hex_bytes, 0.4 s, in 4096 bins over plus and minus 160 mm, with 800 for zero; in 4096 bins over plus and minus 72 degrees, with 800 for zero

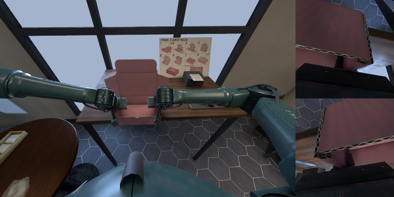R 54 395 384, -2 81 59, -100 -1 -3, 10. L -156 400 374, -2 82 57, -100 0 -4, 10. Base. Head -6 42. Camera 1262, 0 67 75, 100 0 0

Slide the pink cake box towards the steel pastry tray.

8608038907FB7FC7FDEDA800800800800800800ED8800800800800800
